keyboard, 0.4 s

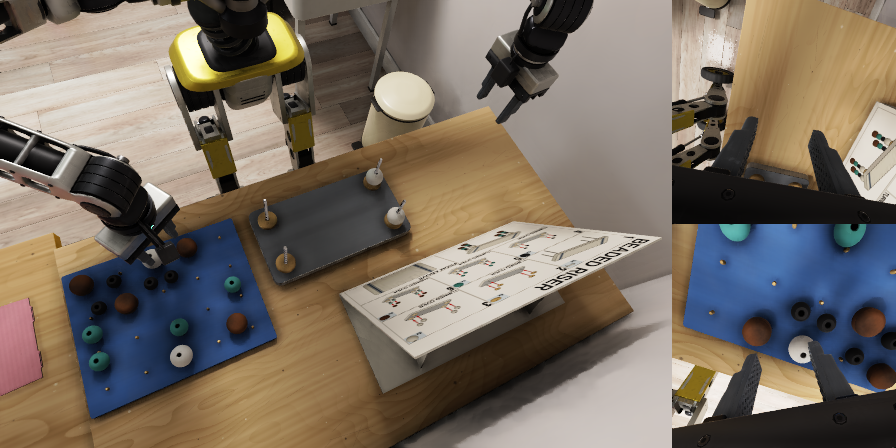R -234 666 237, 0 100 0, -51 0 -86, 49. L 362 564 508, 0 100 0, 46 0 -89, 53. Base. Camera 740, 10 91 40, 99 -11 0

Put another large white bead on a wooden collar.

R> a25 f12 s5 e4
